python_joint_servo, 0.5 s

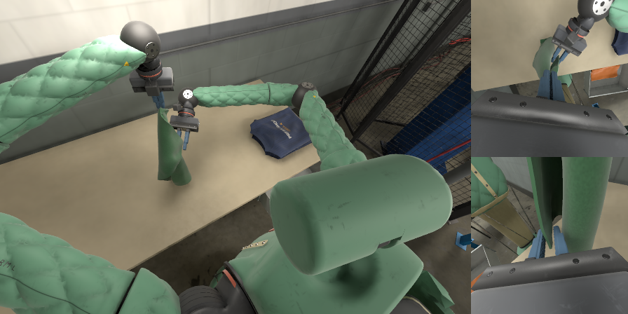R joints 81 33 -87 100 146 -77 -85, 635 48 1120, -71 55 -43, 61 79 0, 17. L joints 112 40 -89 113 -72 93 -130, 665 79 1333, 7 -5 -100, -42 -91 2, 2. Torso joints 756. Base. Camera 110 204 1828, 43 -37 -82, -54 -83 9
right.servo_j([1.412, 0.584, -1.526, 1.740, 2.546, -1.340, -1.488])
right.gripper.move(0.017)
left.servo_j([1.962, 0.691, -1.554, 1.980, -1.250, 1.620, -2.262])
left.gripper.move(0.002)
torso.move(0.756)
base.move(0.000, 0.000, 0.000)

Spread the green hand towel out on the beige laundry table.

right.gripper.move(0.005)
left.servo_j([1.962, 0.691, -1.553, 1.980, -1.249, 1.621, -2.265])
left.gripper.move(0.000)
